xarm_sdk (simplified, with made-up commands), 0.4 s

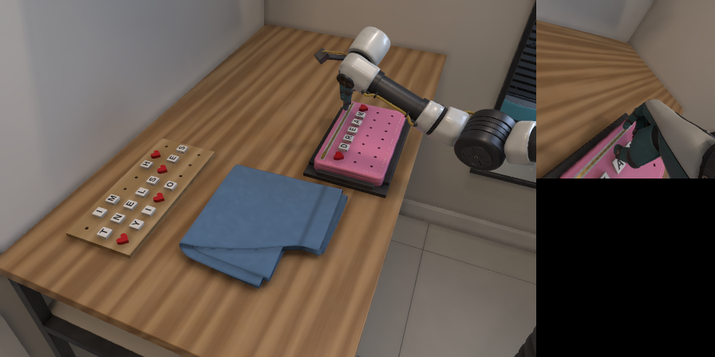R 558 -632 99, 0 -1 -100, 18 -98 1, 18, tips 15 23 124, 15 70 125, 7 44 74, -10 40 66, -22 40 59. Base. Camera 605 418 710, 11 -75 -65, -99 -15 0
arm.set_servo_cartesian([558.2, -631.8, 99.2, 179.2, 0.0, 10.3])
arm.set_gripper_position(162)
arm.move_thumb(15.3, 23.3, 124.4)
arm.move_index(15.2, 69.6, 125.1)
arm.move_middle(6.5, 43.6, 73.7)
arm.move_ring(-9.8, 40.3, 66.2)
arm.move_little(-21.6, 39.6, 59.1)
base.move(0.0, 0.0, 0.0)

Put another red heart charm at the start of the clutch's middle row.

arm.set_servo_cartesian([558.7, -631.8, 98.5, 179.2, -0.1, 10.3])
arm.move_thumb(15.2, 23.5, 124.4)
arm.move_index(15.1, 69.6, 125.0)
arm.move_middle(6.5, 43.7, 73.8)
arm.move_ring(-9.8, 40.1, 65.5)
arm.move_little(-21.4, 39.6, 58.8)
base.move(38.1, -1.3, 3.1)
